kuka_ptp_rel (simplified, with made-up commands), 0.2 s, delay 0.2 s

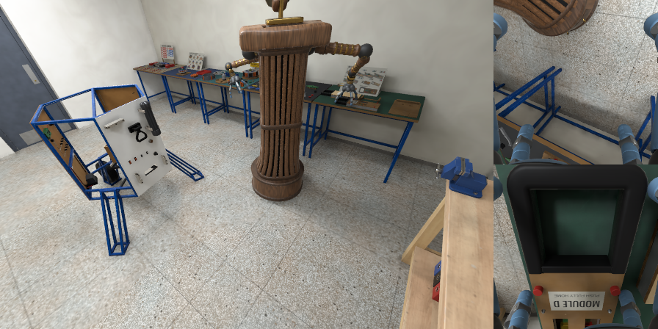R joints 106 87 -126 93 84 -54 75, 316 -777 859, 0 0 -100, 9 -100 0, 195, tips 0 -114 176, 112 1 177, 0 112 177, -112 0 177. L joints -30 79 109 115 -85 -98 -167, 465 352 986, -24 -34 -91, -22 93 -29, 195, tips 0 110 179, 110 0 179, 0 -110 179, -110 0 179. Torso joints 462. Base. Camera -1846 306 1759, 79 1 -61, -3 -100 -7

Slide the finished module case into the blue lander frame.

R: PTP_REL {A1 0.08, A2 -0.47, A3 0.14, A4 -0.24, A5 -0.39, A6 -0.15, A7 -0.05}
R: SET_middle({middle_x 0.7, middle_y -1.0, middle_z 0.8})
L: PTP_REL {A1 0.03, A2 -0.13, A3 0.18, A4 -0.11, A5 0.19, A6 0.12, A7 0.02}
SET_torso({t1 2.1})
